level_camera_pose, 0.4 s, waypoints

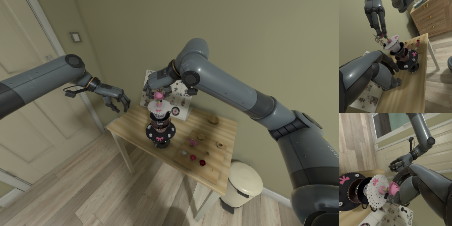R -47 240 423, -7 85 52, -100 -5 -5, 39, tips 17 18 124, 26 72 125, 6 74 124, -14 42 56. L -232 325 434, 14 99 4, -98 14 -16, 19, tips 17 -29 123, 25 -65 124, 6 -65 124, -13 -40 67. Base. Head -6 39. Camera 1302, 0 62 78, 100 0 0
R488560356493585552400495495039t500500500i500500500m500500500r500500500 L442581359514599504402514484019t500500500i500500500m500500500r500500500 B500500500 E500500

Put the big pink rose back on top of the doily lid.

R488561356493585553400495495025t501516497i499494499m500492498
